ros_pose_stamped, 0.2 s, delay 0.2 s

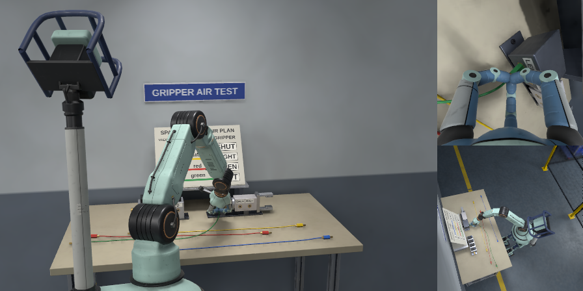R 522 -317 51, 61 -5 -79, 34 -89 32, 1, tips 0 -8 134, 6 4 131, -7 7 134. Base. Camera -1301 69 804, 95 -20 -24, -21 -98 0
pose: {position: {x: 0.5221, y: -0.3170, z: 0.0510}, orientation: {x: 0.921, y: 0.216, z: 0.308, w: 0.099}}
gripper: {position: 0.0007}
thumb: {thumb_x: 0.0000, thumb_y: -0.0080, thumb_z: 0.1335}
index: {index_x: 0.0058, index_y: 0.0039, index_z: 0.1306}
middle: {middle_x: -0.0074, middle_y: 0.0068, middle_z: 0.1342}
base: {forward: 0.0000, left: 0.0000, turn_left: 0.000}

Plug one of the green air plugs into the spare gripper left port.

pose: {position: {x: 0.5126, y: -0.3169, z: 0.0613}, orientation: {x: 0.919, y: 0.214, z: 0.313, w: 0.104}}
gripper: {position: 0.0233}
thumb: {thumb_x: 0.0000, thumb_y: -0.0195, thumb_z: 0.1328}
index: {index_x: 0.0164, index_y: 0.0099, index_z: 0.1326}
middle: {middle_x: -0.0169, middle_y: 0.0099, middle_z: 0.1327}
base: {forward: -0.0001, left: 0.0000, turn_left: 0.000}
